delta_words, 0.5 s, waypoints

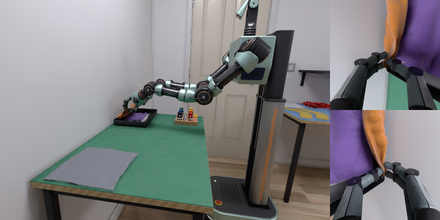R -214 283 1341, -78 62 -7, -62 -77 11, 0, tips 0 -10 143, 12 5 145, -12 6 145. L -248 283 1150, -71 62 34, 63 77 -11, 0, tips 0 10 143, 12 -2 146, -12 -3 143. Base. Camera 386, 0 24 97, 100 -2 0

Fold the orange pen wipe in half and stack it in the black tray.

R right 28 down 23 near 5 tipnear 1 ccw 1 tipright 3t500517490i500486493m500486492 L right 27 down 24 near 5 cw 1 tipright 3t500481490i500520490m500509495 B500500500
